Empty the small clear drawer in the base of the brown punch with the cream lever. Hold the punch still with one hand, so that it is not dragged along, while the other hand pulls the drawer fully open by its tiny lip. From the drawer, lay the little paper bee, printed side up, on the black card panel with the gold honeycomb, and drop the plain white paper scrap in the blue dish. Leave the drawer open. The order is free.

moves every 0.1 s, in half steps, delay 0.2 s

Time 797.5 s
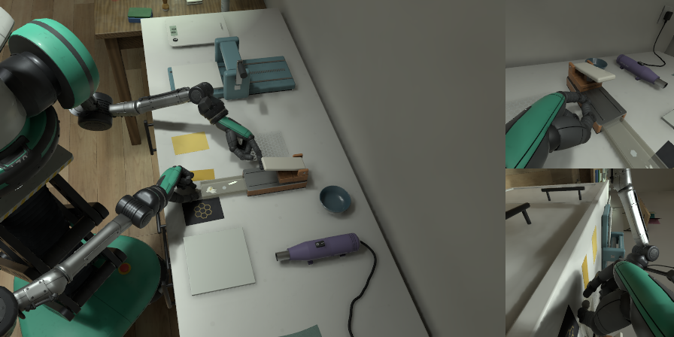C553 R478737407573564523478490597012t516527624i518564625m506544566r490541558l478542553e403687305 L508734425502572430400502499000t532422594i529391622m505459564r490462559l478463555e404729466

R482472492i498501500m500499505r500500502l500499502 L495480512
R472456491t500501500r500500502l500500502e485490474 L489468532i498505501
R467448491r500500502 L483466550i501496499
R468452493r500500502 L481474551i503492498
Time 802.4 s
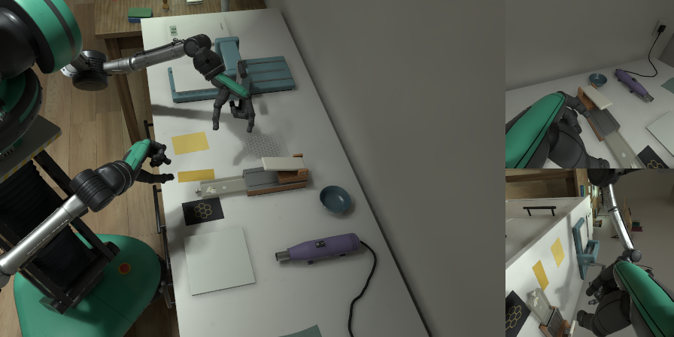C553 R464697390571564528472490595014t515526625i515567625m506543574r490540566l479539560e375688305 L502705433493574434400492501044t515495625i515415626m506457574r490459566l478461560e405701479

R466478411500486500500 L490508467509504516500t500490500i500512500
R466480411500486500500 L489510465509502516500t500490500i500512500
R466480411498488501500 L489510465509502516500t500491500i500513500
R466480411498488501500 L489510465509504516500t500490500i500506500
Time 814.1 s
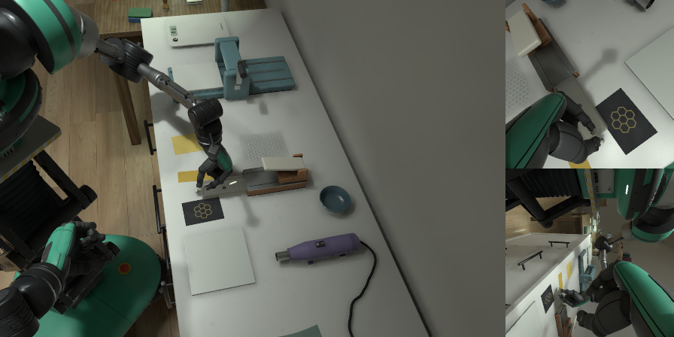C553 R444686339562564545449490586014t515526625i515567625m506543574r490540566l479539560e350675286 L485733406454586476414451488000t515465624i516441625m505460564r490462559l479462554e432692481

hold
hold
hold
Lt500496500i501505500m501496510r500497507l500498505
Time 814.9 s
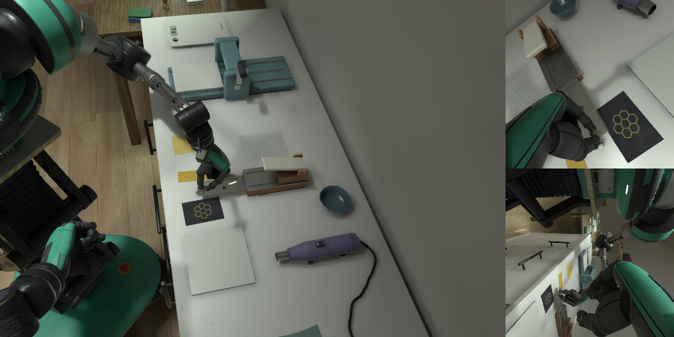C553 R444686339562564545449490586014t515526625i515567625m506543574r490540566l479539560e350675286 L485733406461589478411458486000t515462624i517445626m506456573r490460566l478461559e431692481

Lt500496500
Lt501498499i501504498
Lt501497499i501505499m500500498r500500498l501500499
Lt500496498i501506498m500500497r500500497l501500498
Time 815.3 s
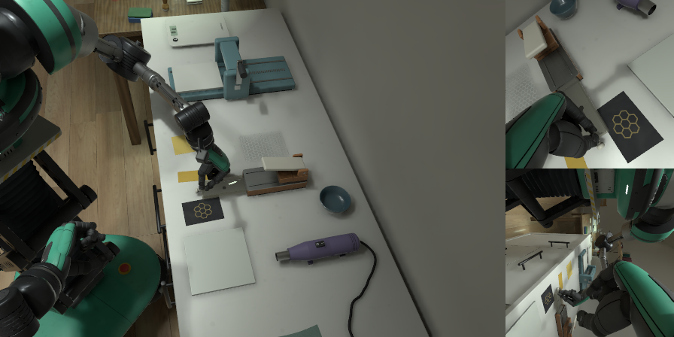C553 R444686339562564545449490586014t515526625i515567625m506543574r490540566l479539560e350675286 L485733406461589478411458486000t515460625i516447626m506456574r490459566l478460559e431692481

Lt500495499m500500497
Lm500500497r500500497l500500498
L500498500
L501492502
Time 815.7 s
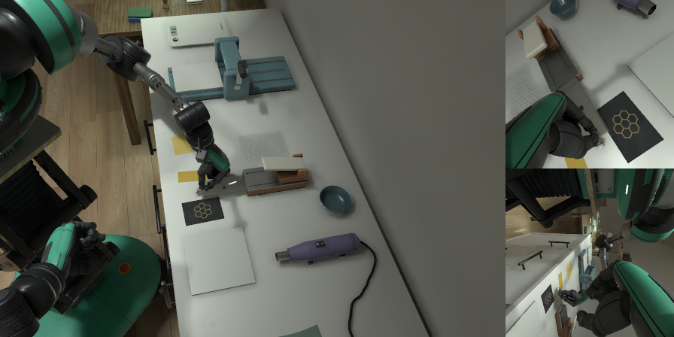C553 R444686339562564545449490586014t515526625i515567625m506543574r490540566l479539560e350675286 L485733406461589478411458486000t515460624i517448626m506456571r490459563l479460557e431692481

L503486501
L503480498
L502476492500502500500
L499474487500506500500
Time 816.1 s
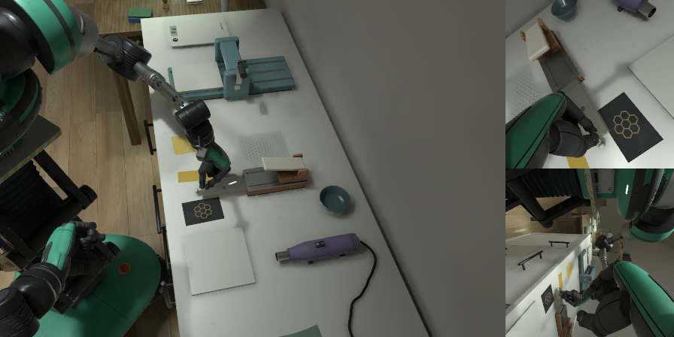C553 R444686339562564545449490586014t515526625i515567625m506543574r490540566l479539560e350675286 L485731406461589478411458486000t515460625i517448626m506456570r491459562l479460556e432692481

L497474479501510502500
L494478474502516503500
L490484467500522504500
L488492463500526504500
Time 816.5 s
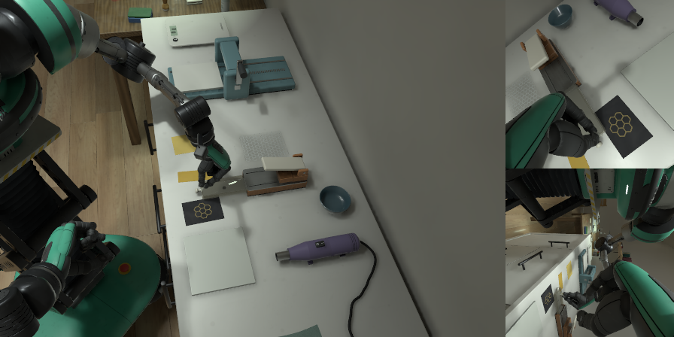C553 R444686339562564545449490586014t515526625i515567625m506543574r490540566l479539560e350675286 L485726402459589481410457492000t515460625i517448626m506456570r491459562l479460556e436692478

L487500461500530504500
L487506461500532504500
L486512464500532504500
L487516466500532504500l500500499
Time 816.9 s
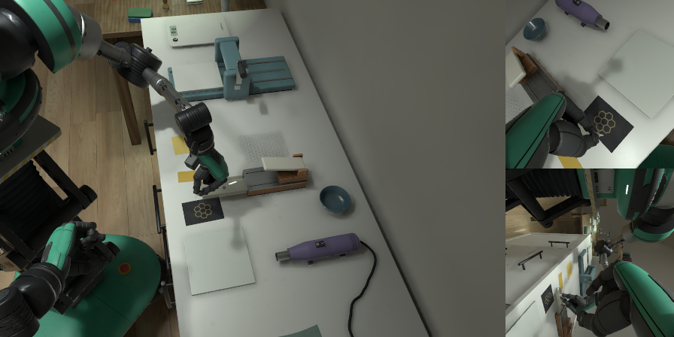C553 R444686339562564545449490586014t515526625i515567625m506543574r490540566l479539560e350675286 L482725394453588491412454511000t515458624i517450625m506456570r491459562l479460556e440692473

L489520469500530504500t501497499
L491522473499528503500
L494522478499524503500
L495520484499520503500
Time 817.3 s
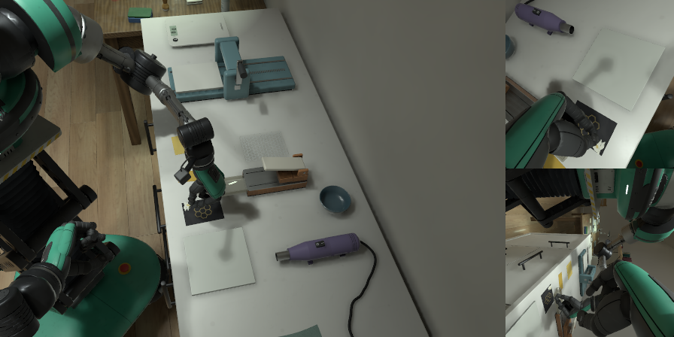C553 R444686339562564545449490586014t515526625i515567625m506543574r490540566l479539560e350675286 L479729388450586502418451531000t514460625i517449625m506456570r491459561l479460556e443693468

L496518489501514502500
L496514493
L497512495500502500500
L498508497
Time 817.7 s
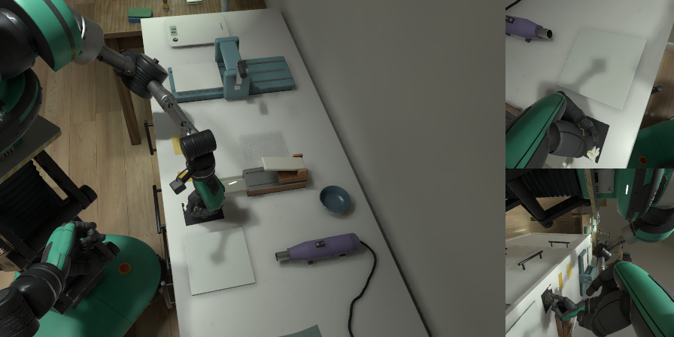C553 R444686339562564545449490586014t515526625i515567625m506543574r490540566l479539560e350675286 L478733386449586508423450539000t514460625i517449625m506456570r491459561l479460555e444693465

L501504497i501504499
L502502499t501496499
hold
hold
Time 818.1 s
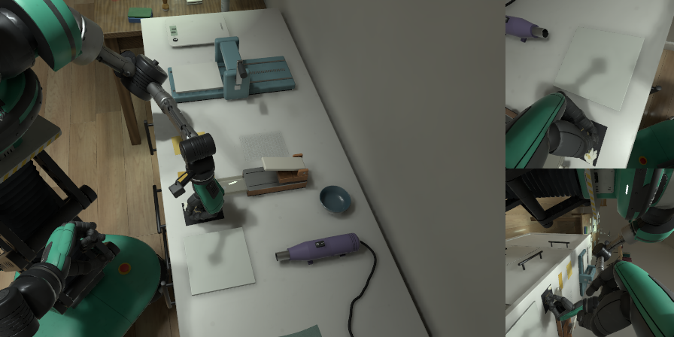C553 R444686339562564545449490586014t515526625i515567625m506543574r490540566l479539560e350675286 L478735385449586508423450539000t514460625i517449626m506456570r491459561l479460555e444694465

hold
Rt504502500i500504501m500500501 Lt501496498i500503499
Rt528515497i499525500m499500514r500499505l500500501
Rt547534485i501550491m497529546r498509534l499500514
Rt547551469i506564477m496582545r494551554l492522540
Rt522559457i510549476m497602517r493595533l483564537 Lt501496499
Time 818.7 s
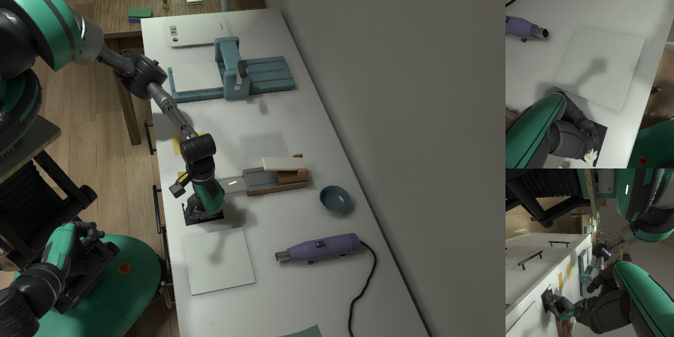C553 R444686339562564545449490586014t541538622i514591625m505544592r490539575l479538563e350675286 L478735385449586508423450539000t514461624i517450625m506456570r491459561l479460555e444694465

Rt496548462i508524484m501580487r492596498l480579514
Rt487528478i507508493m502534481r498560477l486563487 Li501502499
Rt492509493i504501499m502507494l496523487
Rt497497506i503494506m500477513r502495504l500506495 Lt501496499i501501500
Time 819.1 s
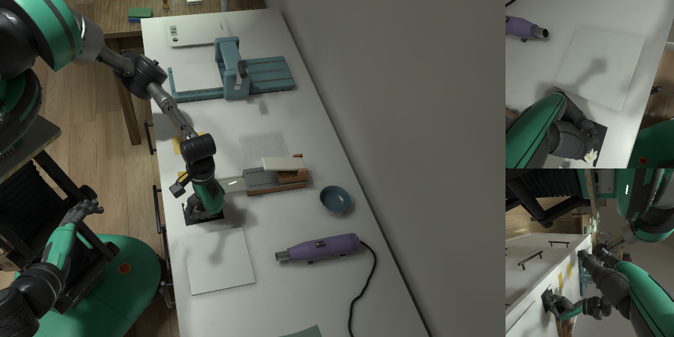C553 R444686339562564545449490586028t562600577i524638603m504646609r481639603l459613594e350675286 L478735385449586508423450539000t514461624i517450625m506456570r491459561l479460555e444694465

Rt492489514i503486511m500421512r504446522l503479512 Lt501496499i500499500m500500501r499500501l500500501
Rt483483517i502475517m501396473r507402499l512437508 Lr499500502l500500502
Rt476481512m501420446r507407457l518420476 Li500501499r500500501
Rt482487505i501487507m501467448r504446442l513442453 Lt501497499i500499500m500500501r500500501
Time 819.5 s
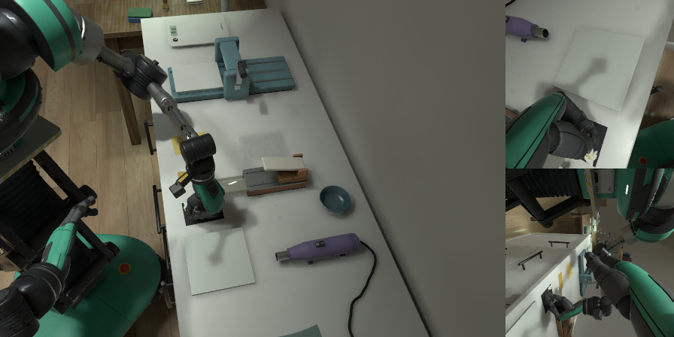C553 R444686339562564545449490586000t551592589i529625613m504572620r486591621l464595603e350675286 L478735385449586508423450539000t514461624i518450625m506456570r490460562l478460556e444694465

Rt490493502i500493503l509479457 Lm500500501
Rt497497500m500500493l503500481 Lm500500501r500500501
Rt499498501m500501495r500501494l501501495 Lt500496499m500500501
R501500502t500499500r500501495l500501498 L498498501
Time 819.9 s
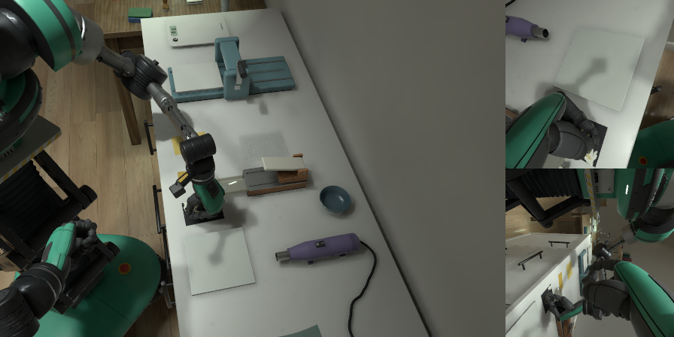C553 R444686339562564545449490586000t533579594i529611621m505539568r490537563l478537556e350675286 L478735385449586508423450539000t515462625i518451625m506456571r490460563l478460557e444694465

R504506507m500501497 L501492502t500499499i499496501m500500501r500500501l501500501
R511512515t499500500 L504486502t500503499i499491501m500500502r500500502
R518520522t499500500 L506478506499496498500t500506499i498485502m500500502l500500502
R524524525 L511472510497492499500i499489501
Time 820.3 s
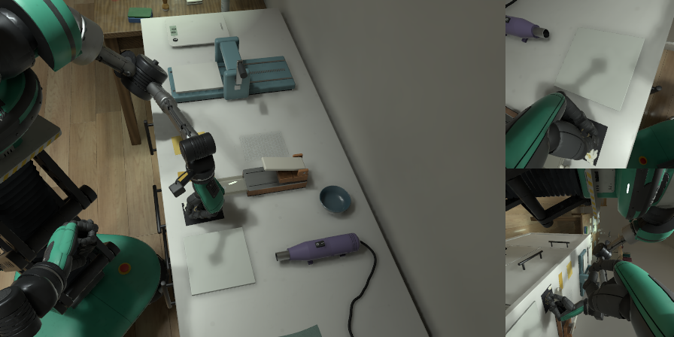C553 R445688340562564545449490586000t533578594i529610621m505540564r490538559l478538555e351676286 L478733385449586508423450539000t514463624i517450625m506457573r490460565l479461558e444693465

R529530534498500501500 L516470519498486501500i499492500m500500501
R533534541 L520468526498482501500t501501500
R539540547497502499500t501500500 L523472531498476501500t501499501i500499499
R544546551 L526476536497472502500
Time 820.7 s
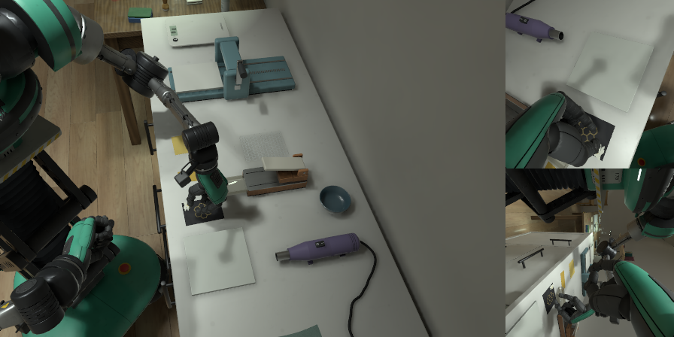C553 R451694347562565544449490585000t532578594i529610621m505540564r490538559l478538554e357679289 L481727389449586502419451532005t514468624i516440626m506457574r490460566l478461560e444692468

R548552558497502499500 L525482539498470504500i499500500
R551556563 L526486540497470502500
R552556565497502499500e549526548 L529492541497470502500
R551556563 L529498541497472502500
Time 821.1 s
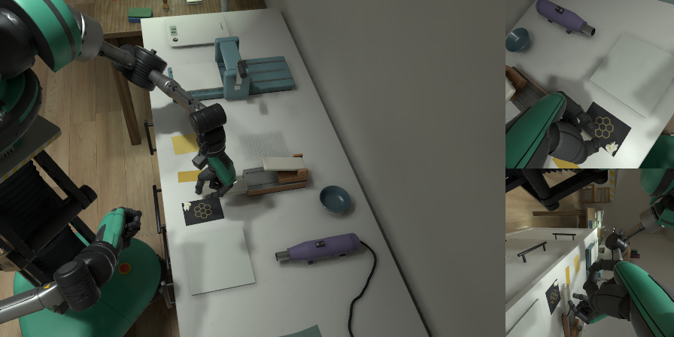C553 R461705359562566543450491586000t533578594i529610621m505540564r490538559l478538554e367684296 L487723396448585489415450515004t515467624i516439626m506457574r490460566l478461560e443691472

R550560561497502499500 L526502540498472501500t500499500
R550562559497504499500 L526508540498470501500
R546558554 L523514535497470502500
R541554546498502501500 L520518530497470502500
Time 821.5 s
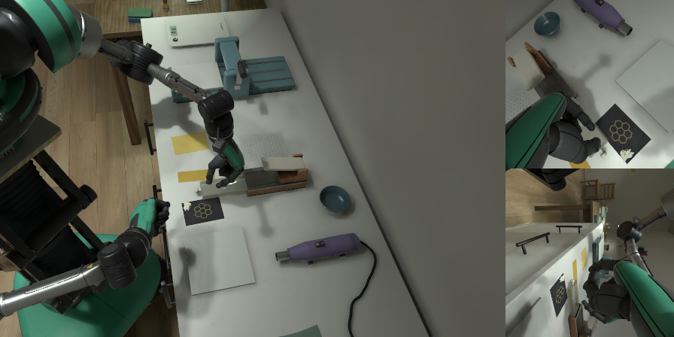C553 R472718373563566541451493587000t533578594i529610621m505540564r490538559l478538554e378688307 L493723404451584476414449497003t515466625i515439626m506457574r490460566l478461560e440690477

R533550536497502499500 L516518523498470501500
R526544529 L513518518498472501500
R521538520 L509518511498478501500
R515534514 L505518509498482501500
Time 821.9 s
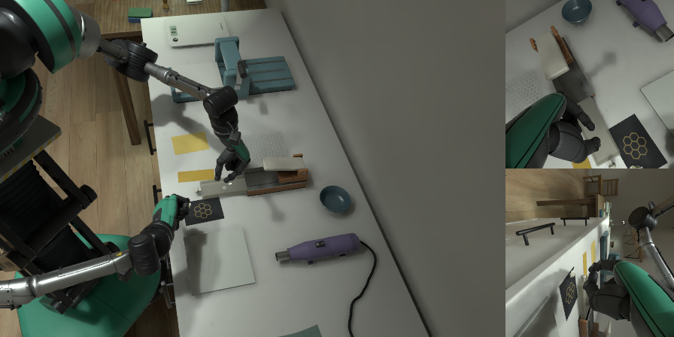C553 R480729381563567539452494587000t533578594i529610621m505540564r490538559l478538554e385689317 L497727409456583464417448480003t515466624i515439626m506457574r490460566l478461560e436692478

R511526510498502501500 L505512504500486500500
R507518505 L502508503500490500500
R504508502 L500504500
hold
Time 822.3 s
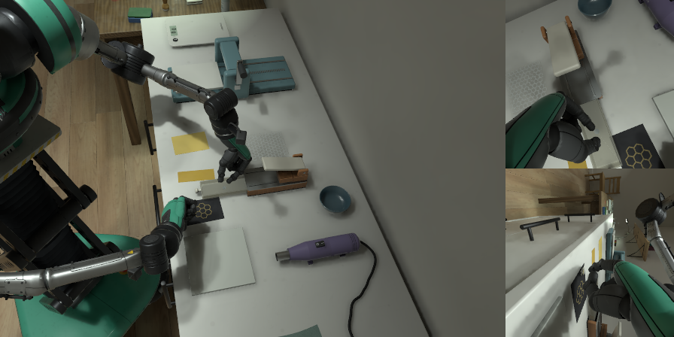C553 R483735384563567539452494588000t533578594i529610621m505540564r490538559l478538554e388689321 L498730410460582459420447471003t515466624i515439626m506457574r490460566l478460560e434693478

hold
hold
R503504501 L500500500
R505508501
R504508500
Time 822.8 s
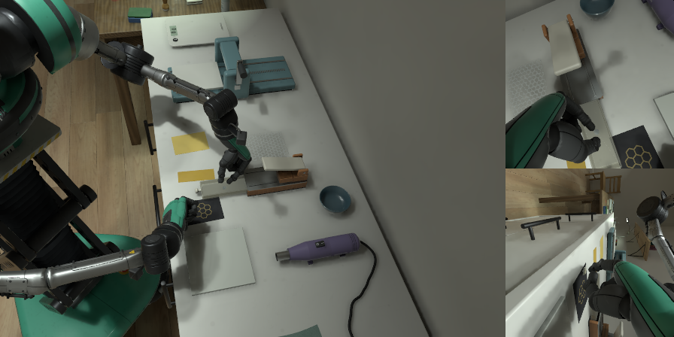C553 R483735384563567538453494588000t533578594i529610621m505540564r490538559l478538554e388689322 L498730410460582459420447471003t515466624i515439626m506457574r490460566l478461560e434693477

R502506499
R500504500
hold
hold
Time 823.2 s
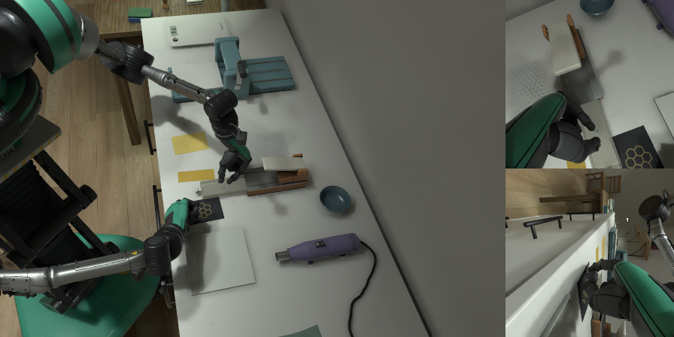C553 R484737384563567539452494588000t533578594i529610621m505540564r490538559l478538554e389689323 L498731410460582459420447471003t515466624i515439626m506457574r490460566l478460560e434693477

R499500498
R501500497
R503500494
R504500491
R504500491
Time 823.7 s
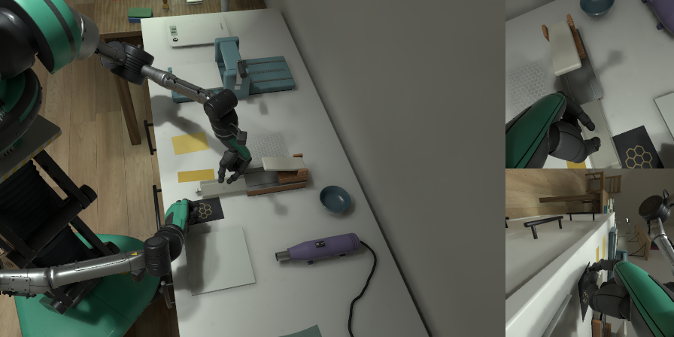C553 R484737383563567539452494588000t533578594i529610621m505540564r490538559l478538554e389689322 L498730410460582459420447471003t515466624i515439626m506457574r490460566l478460560e434693477

R502500492
R502500492i501499501
hold
R501500497
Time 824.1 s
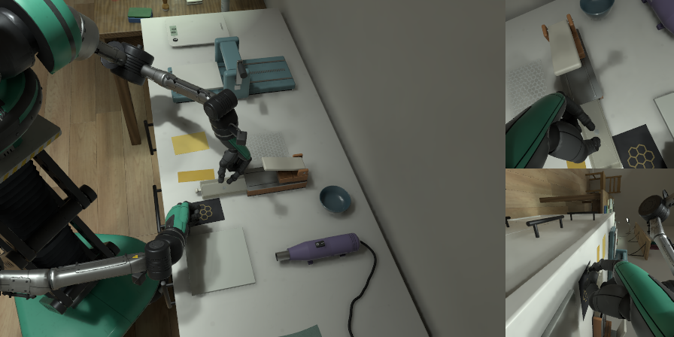C553 R484737381563567539452494588000t533578594i528611621m505540564r490538559l478538554e389689322 L498730410460582459420447471003t515466624i515439626m506457574r490460566l478461560e434693477

hold
Ri501499500
hold
Lm499504495r500502494l501502495
Ri501498501 Li500501500m499502492
Lr500502494
Lm500501493r500501497
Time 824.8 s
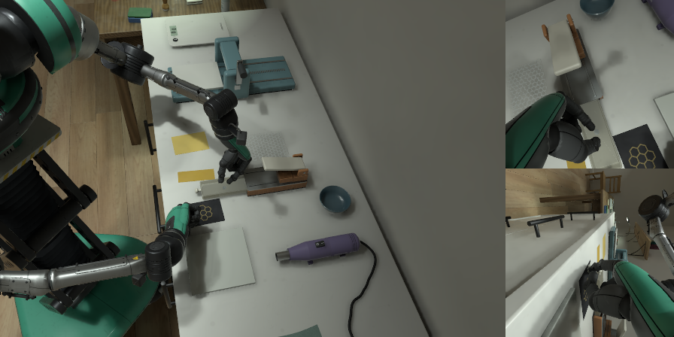C553 R484737381563567539453494588000t533578594i529611621m505540564r490538559l478538554e389689322 L498730410460582459420447471002t515466625i515440626m506458572r490461563l479462557e434693477

Lm500501496
Ri501499500
hold
hold
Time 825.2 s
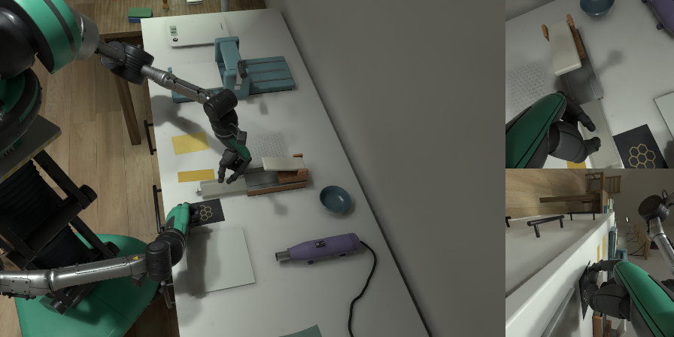C553 R484737381563567539452494588000t533578594i529610622m505540564r490538559l478538554e389689322 L498730410460582459420447471001t515466625i516441626m506459564r490462559l479463554e434693477

Ri501498500
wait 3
R500496500i501498501 L497492495501498497500
R500494500500502500500 L496486489501498495500
R496496498502508508500i501499501 L491482477502498492500
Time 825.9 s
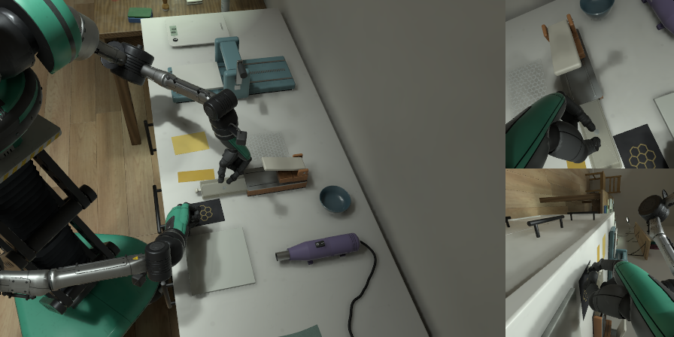C553 R484737381563567539453494588000t533578594i529609621m505540564r490538559l478538554e389689322 L498730410461582459420448471001t515466625i516441626m506460564r490462559l479463554e434693477

R494502497506516518500i500501500 L488482468501498490500
R491506496506522522500 L484488461500498493500
R491506496507522524500i499501499 L484494456500498493500e508506486
R489506497507522524500 L484502454502498492500
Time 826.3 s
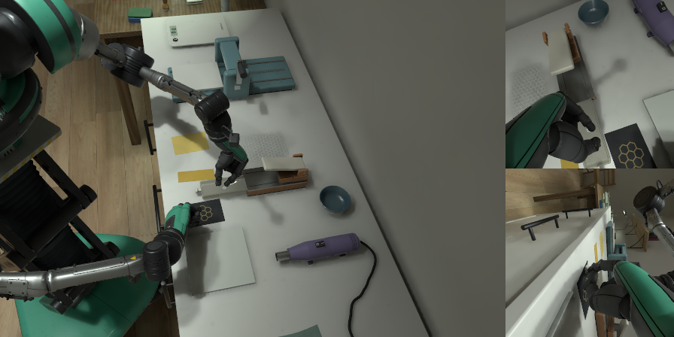C553 R483737380560573534463487592000t533578594i530609622m505540564r490538559l478538554e387689321 L496727404466585459418453469001t515466625i516441626m506460564r490462559l479463554e434694475

R489506497507522524500 L486512457502498492500
R489506497507522524500i500501500 L488518463
R488506500509522523500 L490522471
R487508501508522521500 L491524477
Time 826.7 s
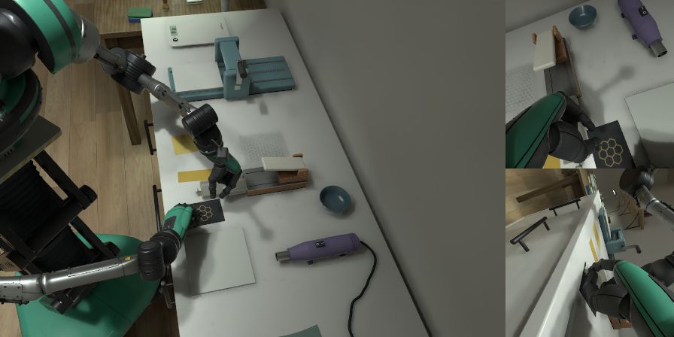C553 R481739379551581529481478596000t533578594i529610621m505540564r490538559l478538554e385691319 L493729395471587460416457467001t515466625i516441626m506460564r490462559l479463554e435696471

R488508500506520522500 L495524484
R493506500504514514500 L498522489
R498506501 L500518493
L498514497
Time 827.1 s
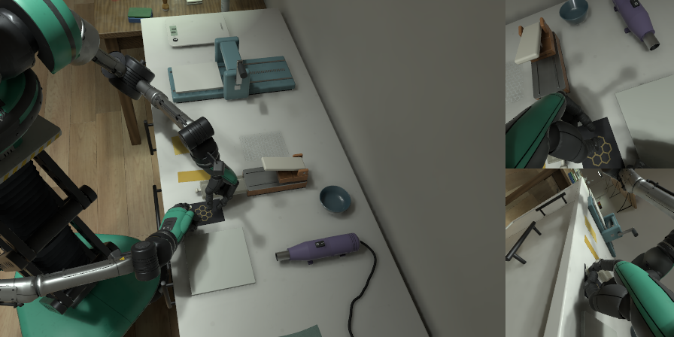C553 R478741379543587526498472596000t533578594i529610621m505540564r490538559l478538554e383691318 L492734391471587460416457467001t515466625i516441626m506460564r490462559l479463554e434698469

R500502500 L499510498
hold
hold
hold
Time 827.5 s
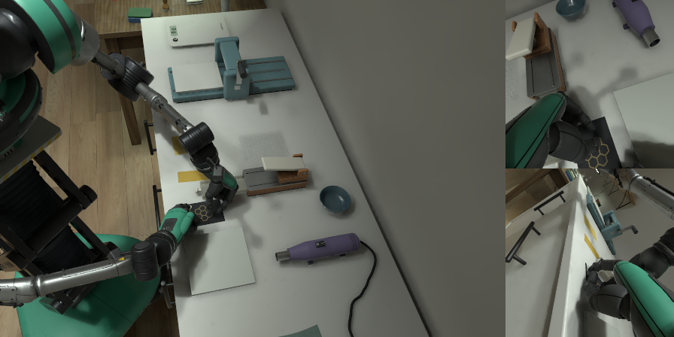C553 R478741379543587526499472596000t533578594i529610621m505540564r490538559l478538554e383692318 L492736390471587460416457467000t515466625i516442626m506460564r490462559l479463554e434699468

L500502500
hold
R502502499 Li500499500
R503502498i500499500
R505500497
R506500494 L500502500
R506500494i500499501
R504500495
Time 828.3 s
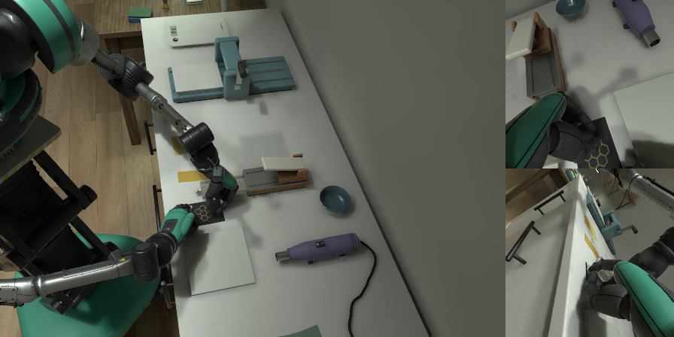C553 R479742379543587526499472596000t533578594i529610621m505540564r490538559l478538554e384691318 L492737391471587460416457467000t515466625i516442625m506460564r490462559l479463554e434699469

hold
R502500499i500498501
hold
hold
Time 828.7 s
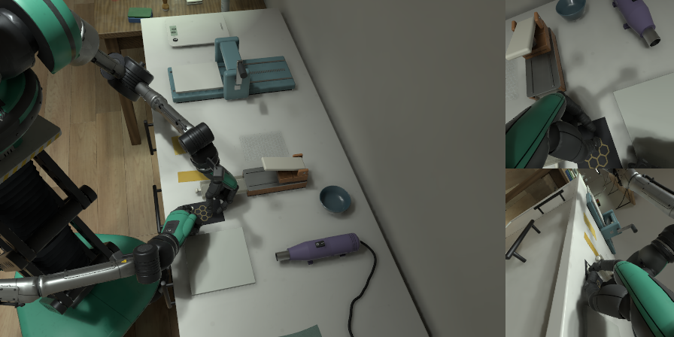C553 R480742378543587526499472596000t533578594i529611621m505540564r490538559l478538554e384691319 L492737391471587460416457467000t515466625i516442625m506460564r490462559l479463554e434699469

hold
Ri500499500
hold
R502500499
Ri499498500
R502500499
hold
Ri500498501
R500498500
R497490499 L500496500
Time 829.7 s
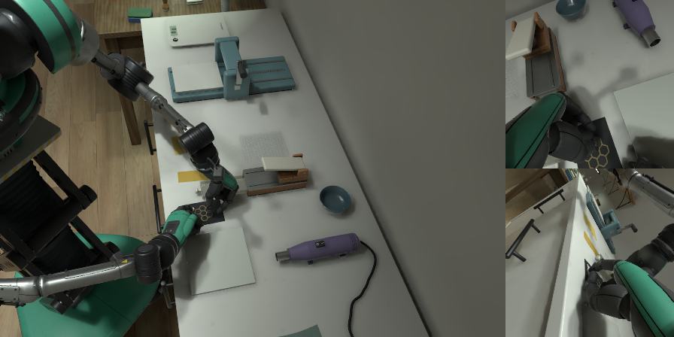C553 R480742378543587526499472596000t533578594i528609621m505540564r490538559l478538554e384691319 L492737391471587460416457467000t515466625i516442625m506460564r490462559l479463554e434699469

R496480498 L498490501
R494470494i501501500 L501482502
R490460492 L500478504
R485454486500496496500 L503472510499502503500
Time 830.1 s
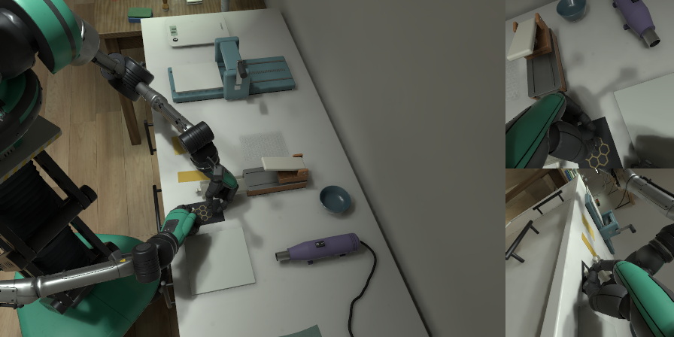C553 R479738377543587526499472596000t533578594i528608622m505540564r490538559l478538554e383690316 L492735391471587460416457467001t515466625i516441626m506460564r490462559l479463554e434698469

R478448483499492491500i500501500 L505472516499502505500
R473442474498490489500e474494467 L508472521499502505500
R469438467497490490500e470492464 L506476526500502507500
R464434463497490490500 L508478530500502507500
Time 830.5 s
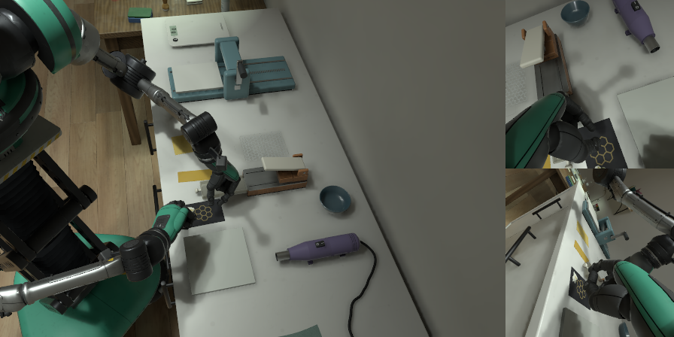C553 R475727373546584527493473596000t533578594i529610622m505540564r490538559l478538554e379689309 L493729394468586460417454468001t515466625i516441626m506460564r490462559l479463554e435697470

R460432459498490489500 L510484533500500507500
R456432456498490489500 L511492535498500508500
R455434455497490490500 L510498536497502506500
R457434454497490490500 L511504535499502505500
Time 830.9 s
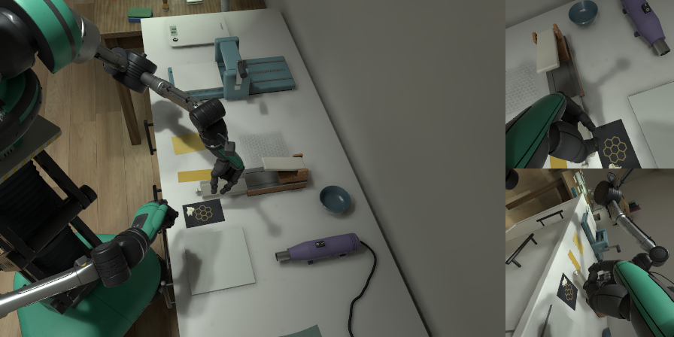C553 R467713365551581529484476596000t533578594i529610622m505540564r490538559l478538554e371686300 L495726401464584459419450469001t515466625i516441626m506460564r490462559l479463554e436695473

R456436452498490489500 L512510532501502506500
R455438450498490489500 L510514524
R455440450497490490500 L507518519
R457442454497490490500 L504518514
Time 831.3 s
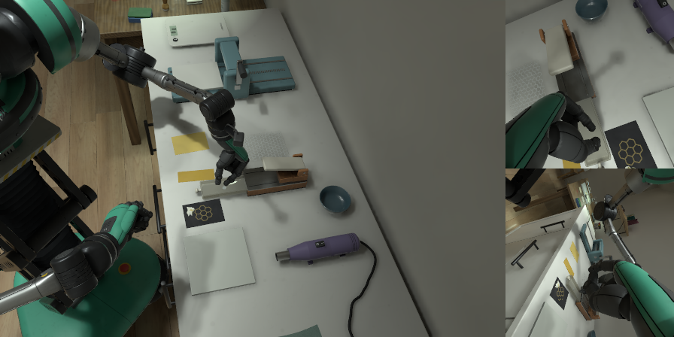C553 R458699354556577530476480595000t533578594i529610622m505540564r490538559l478538554e362681292 L497728407460582459421447471001t515466625i516441626m506460564r490462559l479463554e435694476

R460448459499490491500 L503518512
R468458465500494496500 L504516507
R474466471 L503512505
R483474480 L501508502
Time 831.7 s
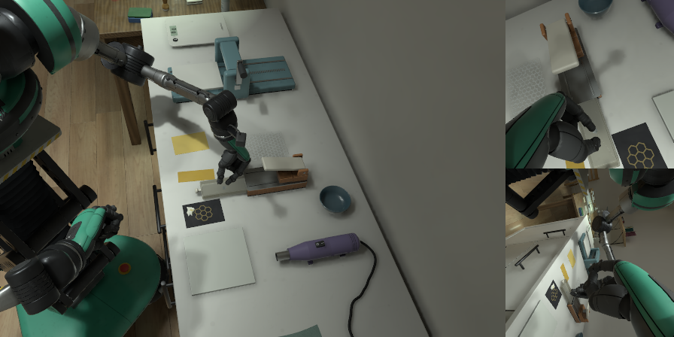C553 R449688345559574532469483594000t533578594i529610622m505540564r490538559l478538554e354676287 L498731410460582459421447471001t515466625i516441626m506460564r490462559l479463554e434694477

R487484486 L501506502
R494492494 L500504500
hold
R500500500
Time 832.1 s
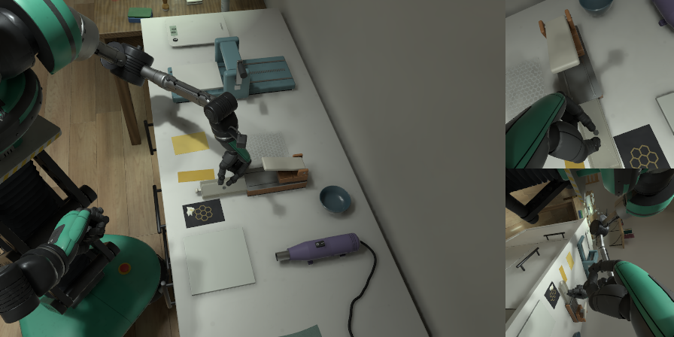C553 R446684342558574532469483594000t533578594i529610622m505540564r490538559l478538554e352674285 L498733410460582459421447471001t515466625i516441626m506460564r490462559l479463554e434694477

hold
L500500500
L500504500
L500506500
L500506500
L500506500
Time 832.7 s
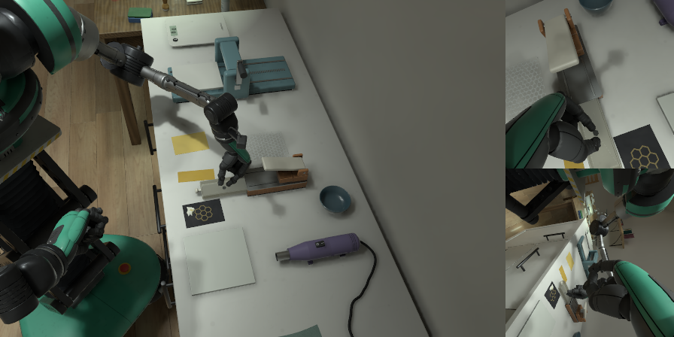C553 R446684342558574533469483594000t533578594i529610622m505540564r490538559l478538554e352674285 L498734410460582459421447471001t515466625i516441626m506460564r490462559l479463554e433694477

hold
L498502501
hold
hold
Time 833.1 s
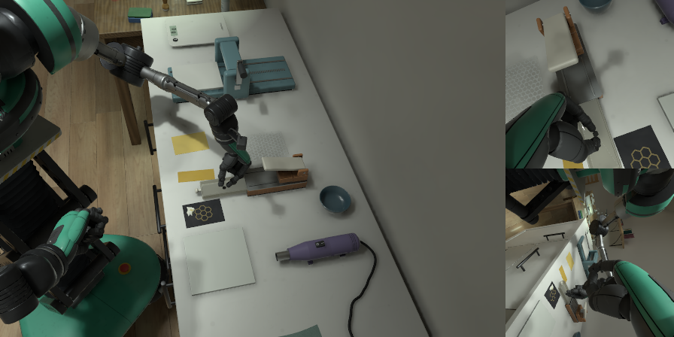C553 R446684342558574533469483594000t533578594i529610622m505540564r490538559l478538554e352674285 L498734410460582459421447471000t515466625i516442625m506460564r490462559l479463554e433694477

L497500499
L494500497498500501500
L490500494497502502500
L486500492498504504500
